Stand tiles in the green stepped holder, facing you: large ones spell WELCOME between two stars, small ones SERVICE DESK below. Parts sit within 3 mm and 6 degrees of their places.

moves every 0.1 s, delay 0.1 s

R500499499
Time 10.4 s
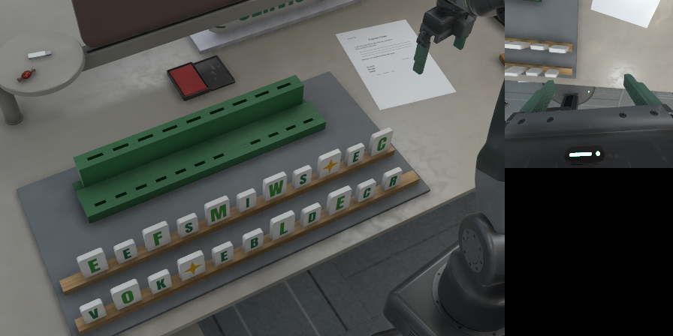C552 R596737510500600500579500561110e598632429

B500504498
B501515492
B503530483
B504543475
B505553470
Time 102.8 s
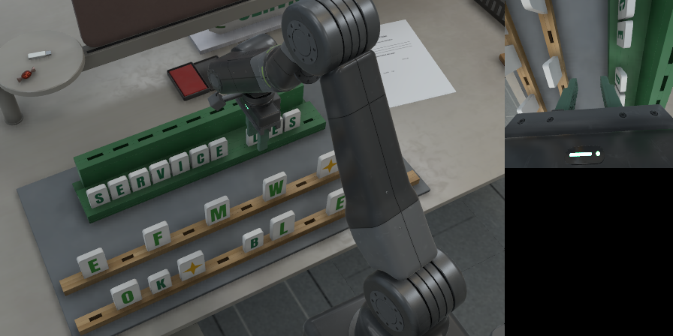C552 R501773481500600500454500589036e526645422

R472501455
R473501455
R473501455
R473501455
R473501455
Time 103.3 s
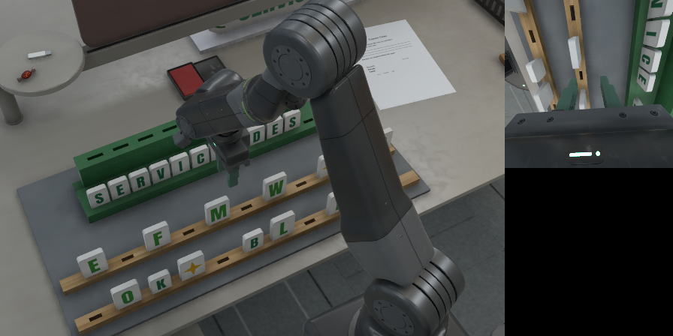C552 R486774457500600500454500589036e519643409

R472502456
R473503456
R473503455
R473503455
R473504456
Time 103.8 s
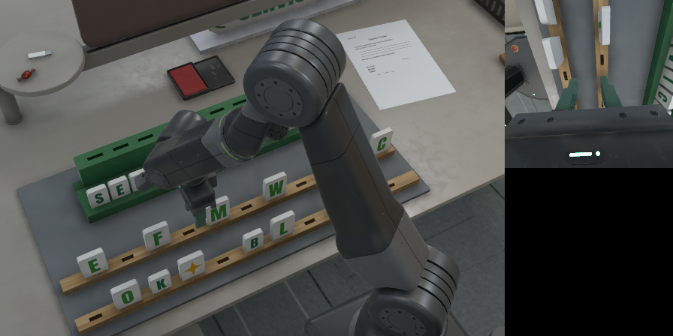C552 R470775433500600500454500589036e512643396

R473505456
R474505458
R480507467
R487508478500500500500
R494504490
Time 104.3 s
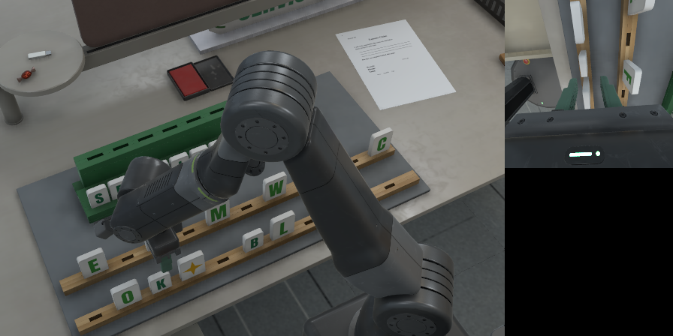C552 R457779413500600500454500589036e505646387

hold
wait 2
R501500500
hold
hold
R502500501
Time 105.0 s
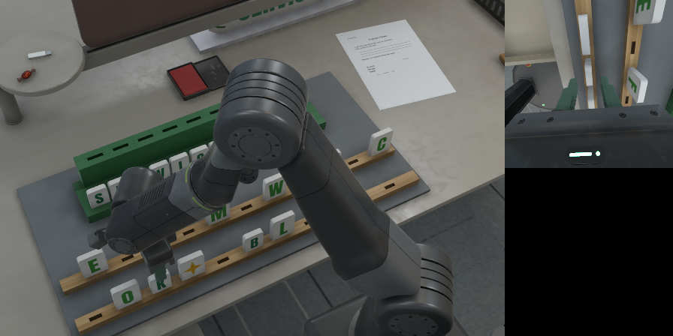C552 R456780411500600500454500589036e505646386

hold
hold
R501502500
R500516500
R500531499
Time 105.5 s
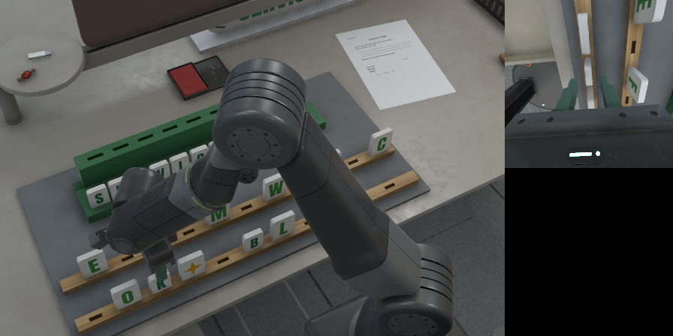C552 R456782412500600500454500589036e502647387

R501533499
R501525500
R502512500
R501503500
hold
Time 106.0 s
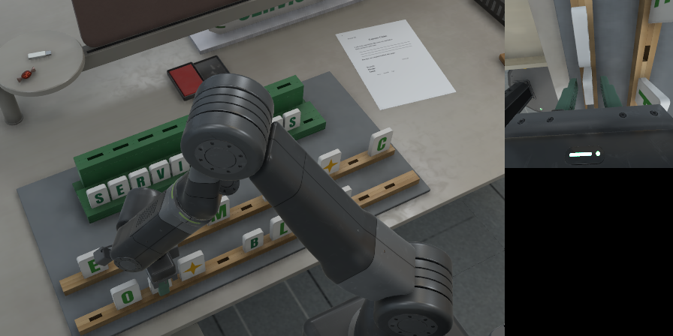C552 R456793411500600500454500589036e495654388

R501500500
R501500500500500500464
hold
R501499500
hold
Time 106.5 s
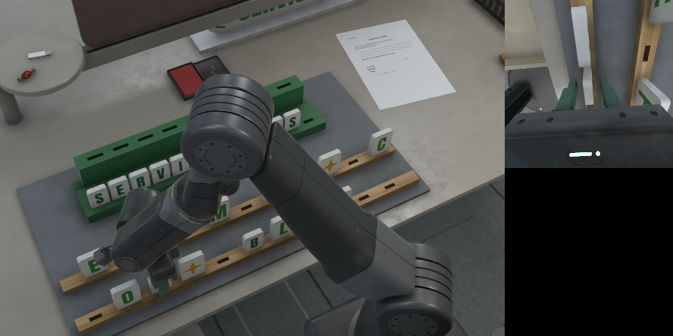C552 R456794411500600500454500589017e494654388

hold
hold
R501497500
R501485500
R501470500
R503455502
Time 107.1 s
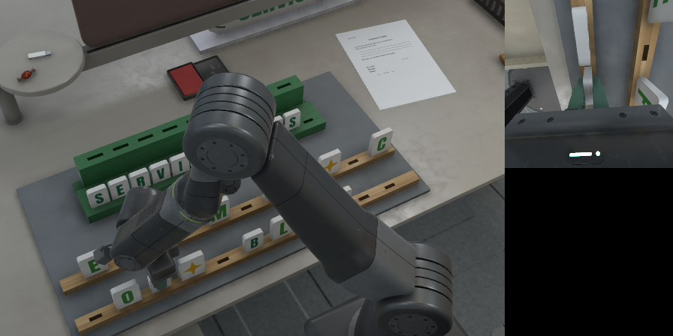C552 R456789412500600500454500589011e499650388

R505448506
R511449514
R518456523
R525470533
R530484540
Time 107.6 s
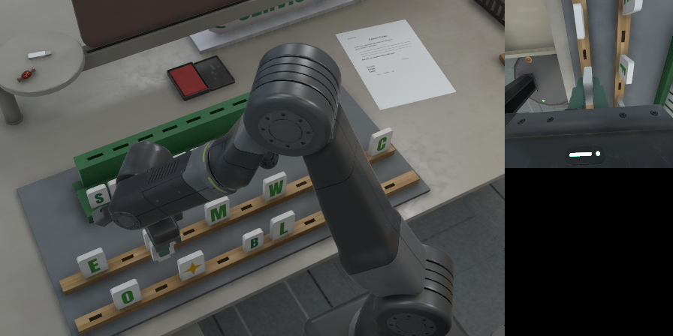C552 R462765419500600500454500589011e519638389

R533493544
R534497545
R535498545
R535498545
R534498545
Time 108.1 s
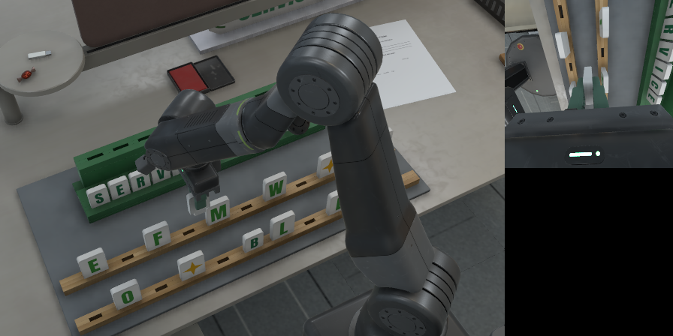C552 R479762442500600499454500589011e526637399

R534498545
R534498545
R534498545
R534498545
R534498545
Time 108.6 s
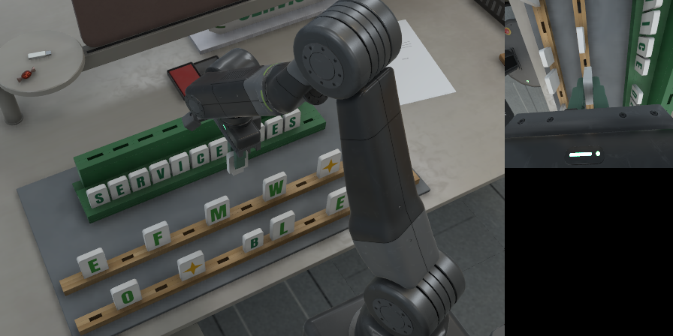C552 R497761466500600499454500589011e532638410

R534497545
R534498544
R534498544
R533497544
R533497544
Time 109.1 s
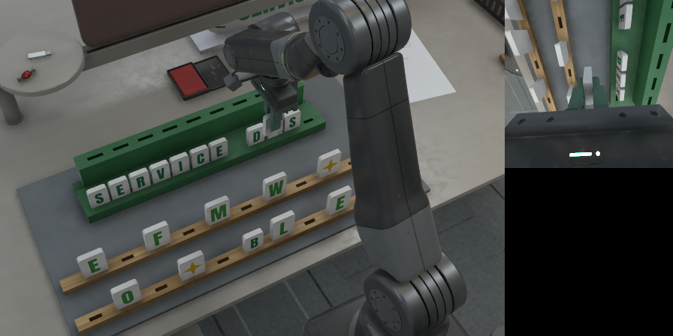C552 R515760490500600500454500589011e537642424

R534498544
R534500544
R531504543
R524519537
R515536530
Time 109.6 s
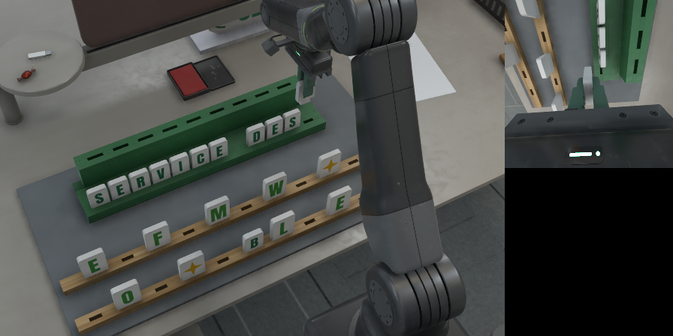C552 R533761514500600500454500589011e542651440

R505548519
R497550510
R496540503
R498525500
R500511499
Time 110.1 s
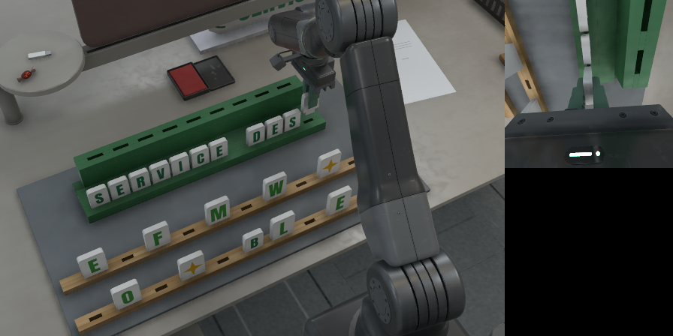C552 R534784522500600500454500589011e539664453

hold
hold
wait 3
R499499498
R499498498
hold
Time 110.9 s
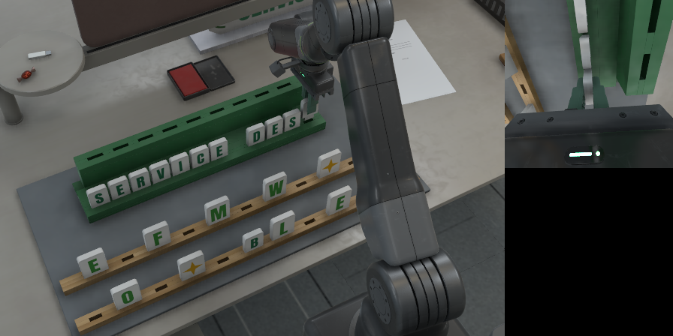C552 R534786521500600500454500589011e539664453

R500499499
hold
R500500499
R501501499
R501503499
R501505499
R500505499
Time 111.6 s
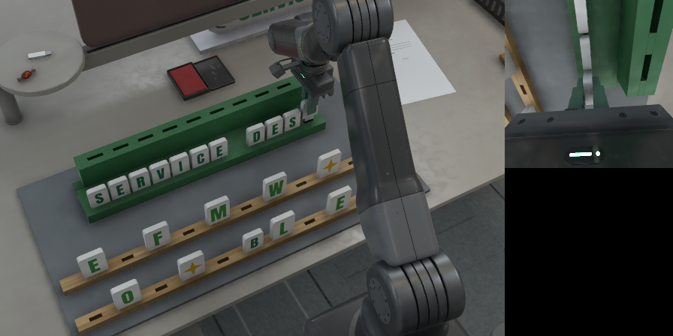C552 R534787521500600500454500589011e539665454

R500505499
R500505499
R500505499
R500505499
R500505499
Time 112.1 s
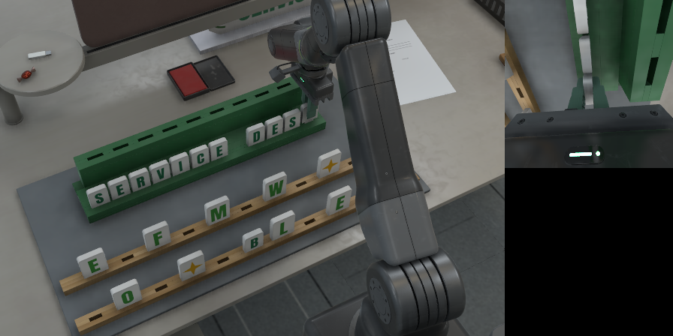C552 R534790521500600500454500589011e538666455

R500504499
hold
hold
R500499499500500501525
hold
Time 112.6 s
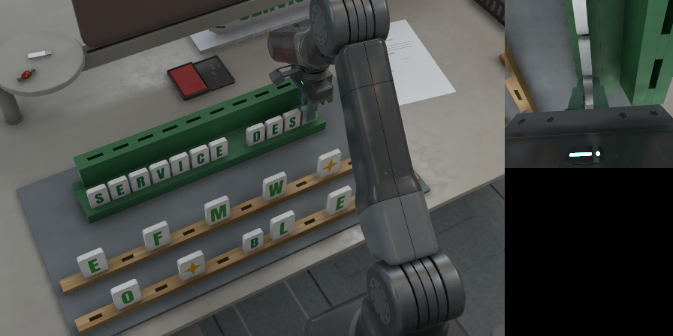C552 R534791521500600500454500589011e538667456

hold
hold
hold
R500490500
R500476499
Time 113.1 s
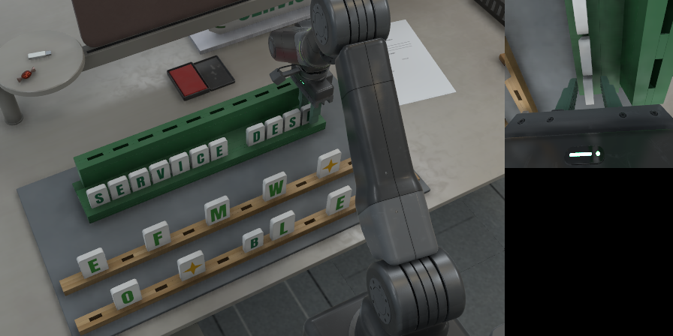C552 R534790521499600500454500589036e539666455

R496464492
R489460480
R481466468
R475476458
R472486453
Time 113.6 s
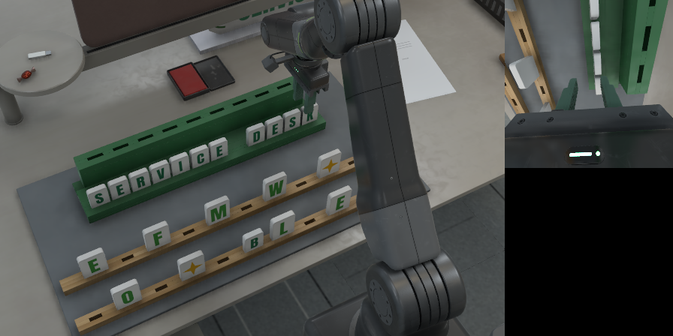C552 R527773509499600500454499589036e538653441

R471491452
R471495451
R471498451
R471500451
R471501451
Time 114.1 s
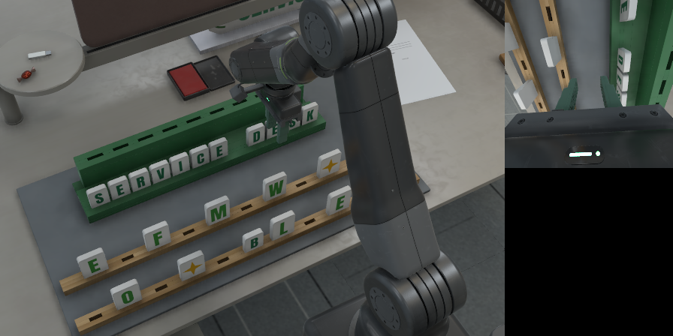C552 R511771484499600500454499589036e532644424

R471501451
R471502451
R471503452
R472504452
R472503452
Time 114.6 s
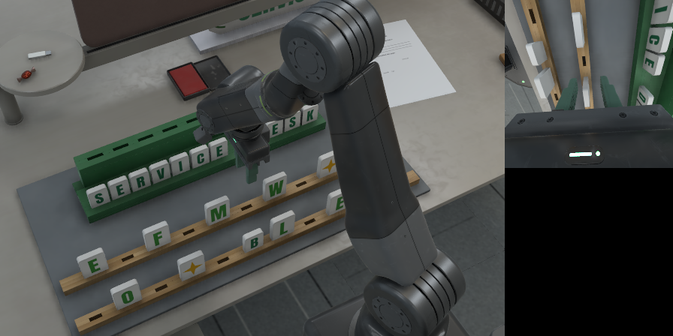C552 R495773458500600500454499589036e525641410

R472504451
R472505451
R471505452
R471506452
R472507452
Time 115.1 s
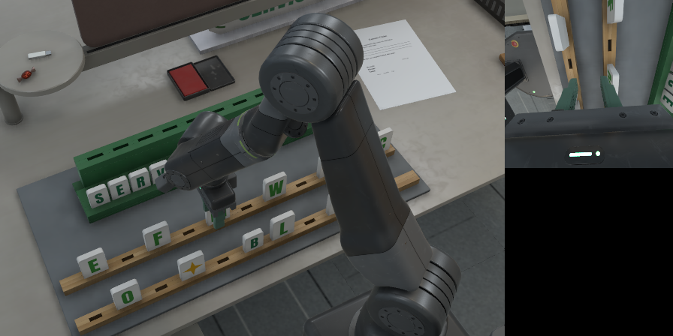C552 R479776432500600501454499589036e518640397

R477509460
R483509471
R491507484
R497503494
hold
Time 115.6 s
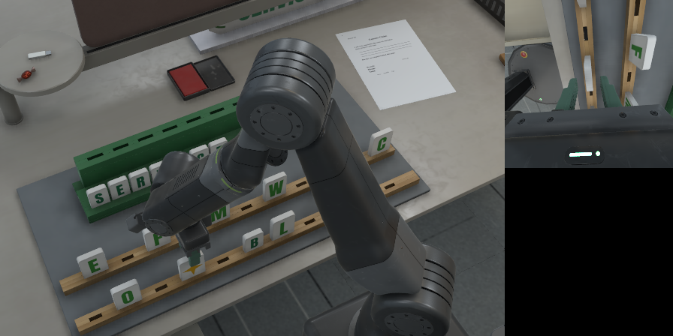C552 R471779419499600500454499589036e512642391

hold
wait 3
R501500501
hold
hold
R501501500
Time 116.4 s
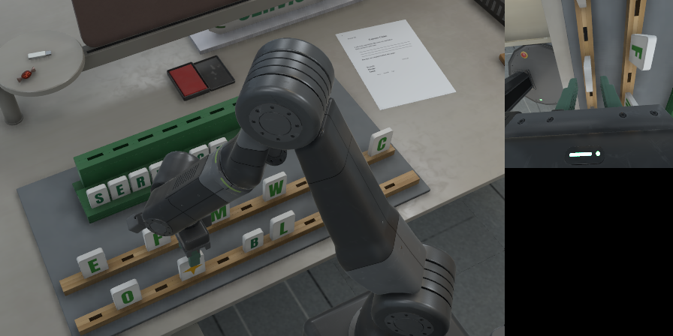C552 R471780419499600500454500589036e511642391

R501512500
R501523500
R501524500
R501518500
R502509500500500500500
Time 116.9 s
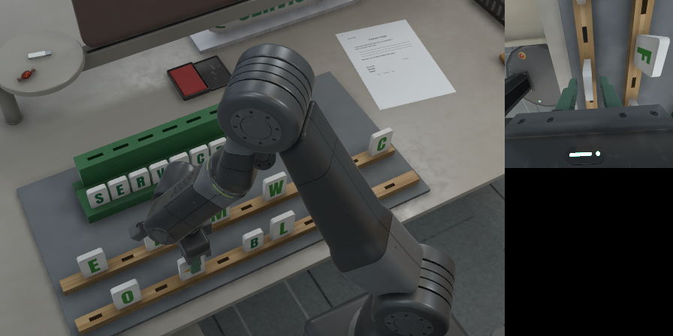C552 R471788419499600500454500589036e504648393

hold
hold
hold
R500500500500500500464
hold
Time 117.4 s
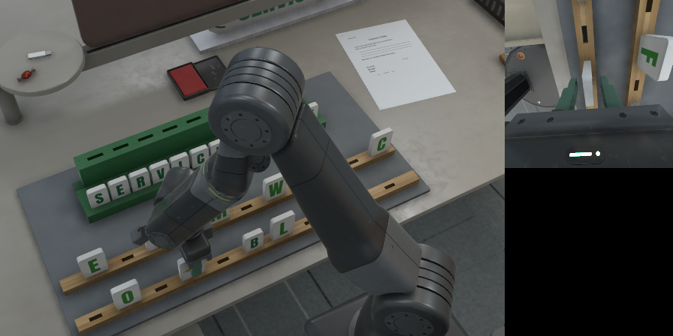C552 R471790419500600500454500589036e503648394

hold
hold
hold
hold
hold
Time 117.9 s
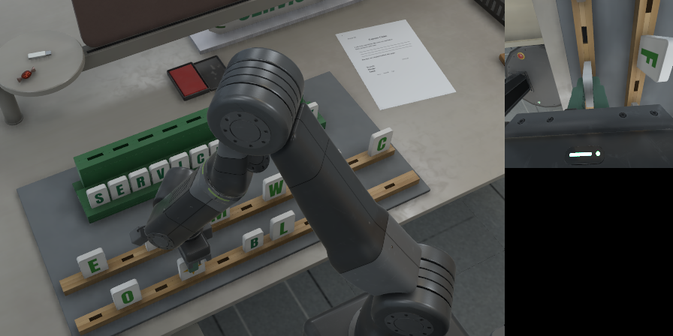C552 R471790419500600500454500589011e503648394

hold
R501496500
R501484500
R500471501
R494461508
R485458518
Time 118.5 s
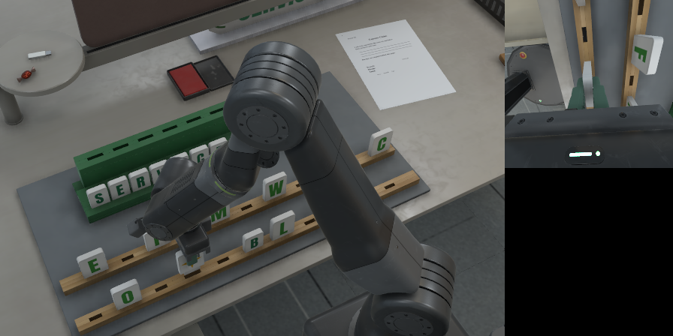C552 R470779421499600500454500589011e511643392

R476464527
R471472533
R468478537
R467482539
R466485539
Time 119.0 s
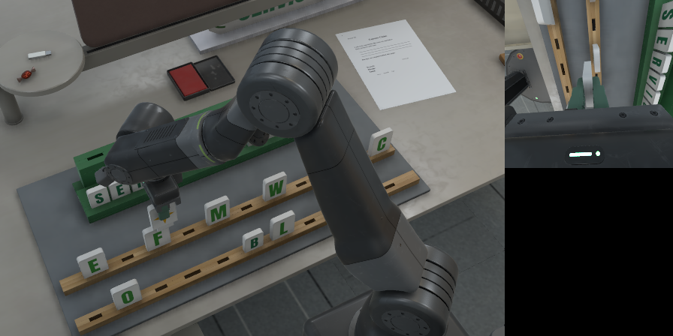C552 R455765438500600500454500589011e511644398

R466486539
R466488540
R465489540
R465490540
R465491539
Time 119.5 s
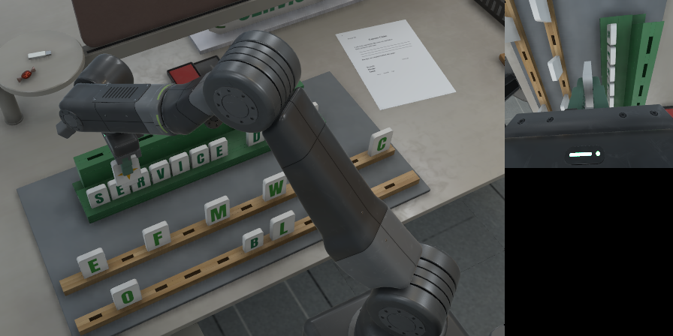C552 R435759460500600499454500589011e499656409

R466494540
R466498539
R468509537
R473518531
R484522518
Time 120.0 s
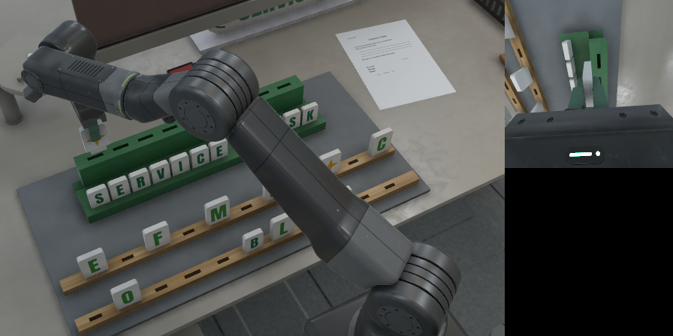C552 R418761480500600499454501589011e486677422

R495519506
R501510500
R502503499
hold
hold
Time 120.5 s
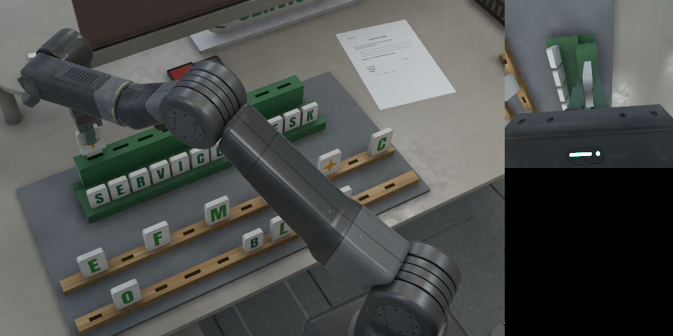C552 R417767481500600500454500589011e484681423

hold
hold
hold
R501498499
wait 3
R502500499
R502502499
R501503499
R501504499
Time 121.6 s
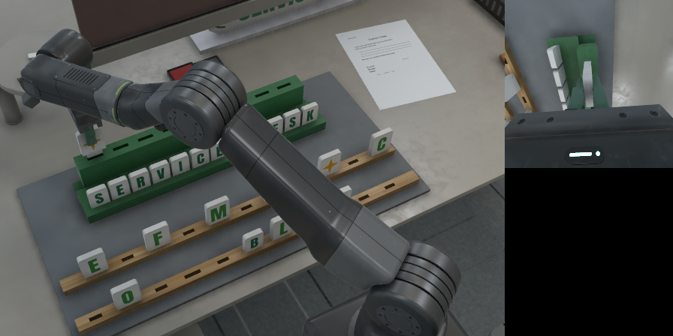C552 R417768481500600500454500589011e484681423

R501504500
R501505500
R501505500
R501505499
R502504499
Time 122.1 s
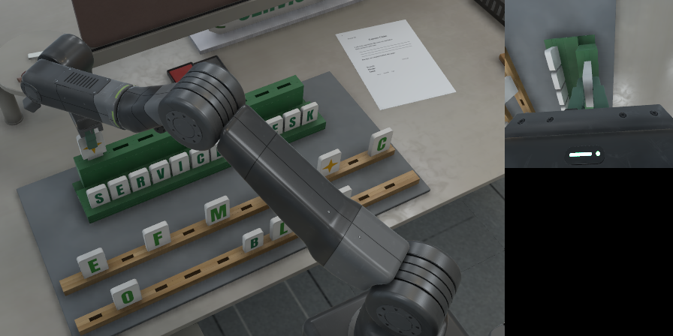C552 R417771481500600500454500589011e483682424

R502504499
hold
R501500500
hold
hold
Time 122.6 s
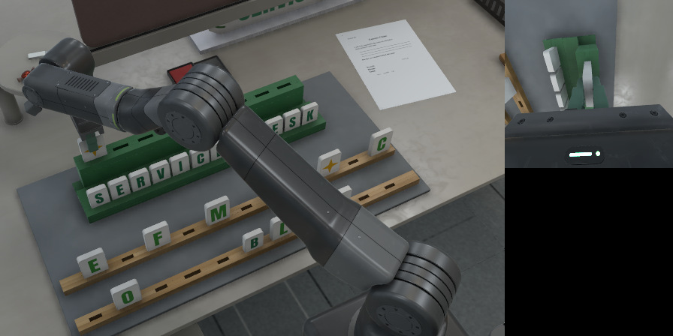C552 R417772481500600500454500589011e483682424

R501499500500500500525
hold
hold
hold
R502496499
R502483499
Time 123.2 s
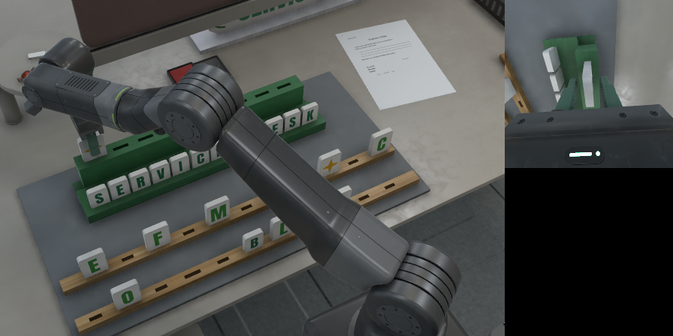C552 R417772481500600500454500589036e483682424

R504470499
R515462498
R528465496
R541476494
R549490493
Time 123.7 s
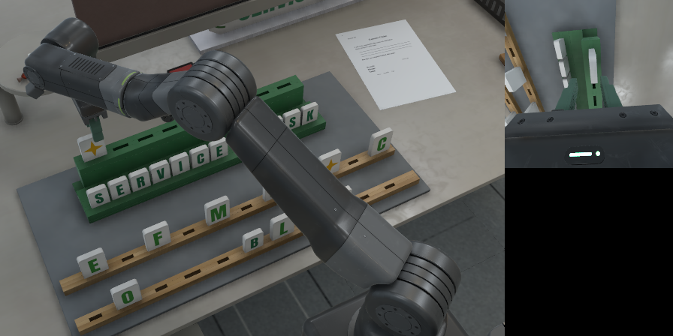C552 R425757480499600500454500589036e492668420

R552499493
R553504493
R552508493
R552510493
R551511493
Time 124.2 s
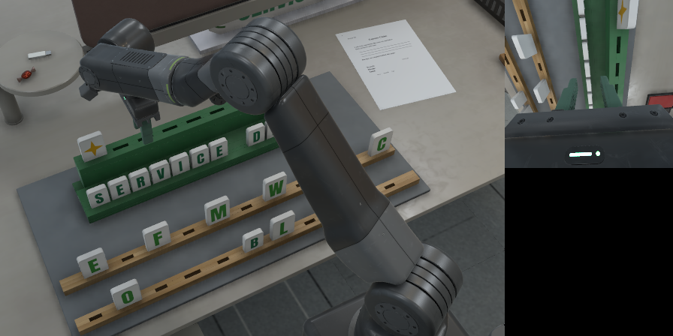C552 R452759476499600500454500589036e508653417

R551511493
R551512493
R551513493
R551514493
R551514493
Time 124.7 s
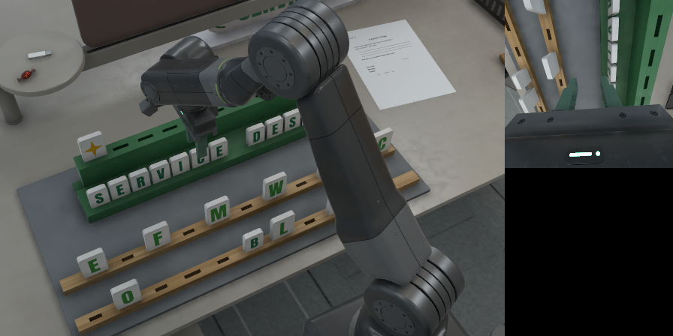C552 R478766473499600500454500589036e520645416

R550515494
R550515494
R549516493
R546517493
R536516495
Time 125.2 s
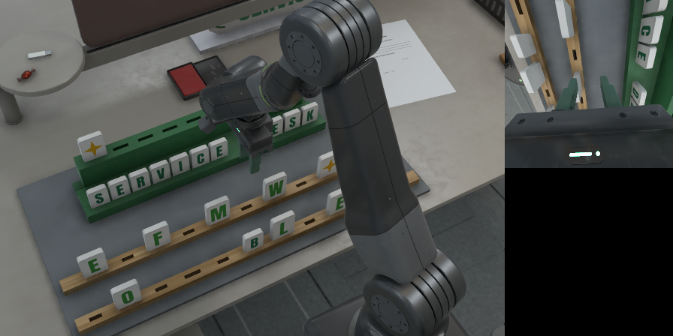C552 R504775469499600500454500589036e529643418

R524513496
R512507498
R504502499
hold
hold
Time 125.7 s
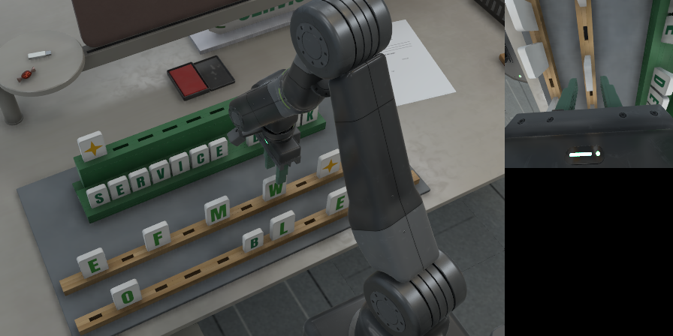C552 R513779468500600500454500589036e530643420

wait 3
R500500499
hold
hold
R500501500
R500512500
R501523500
R501525499
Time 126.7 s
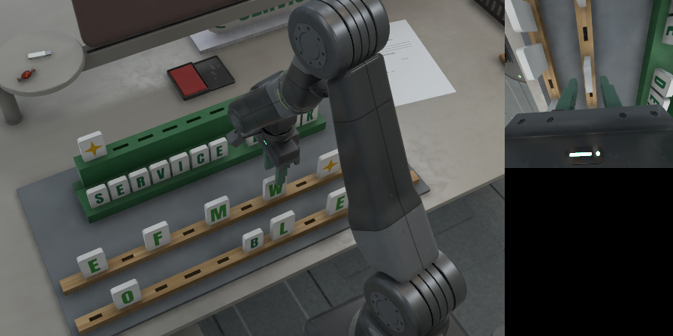C552 R513783468500600500454500589036e527646424

R501518499
R500509499
hold
hold
hold
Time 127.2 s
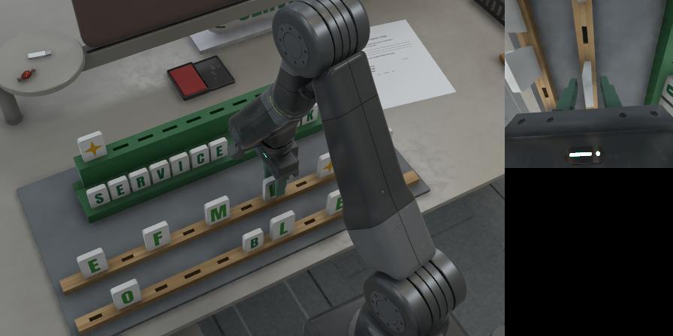C552 R513790468500600500454500589036e524649427

R501500500500500500464
hold
hold
hold
R500499499
hold
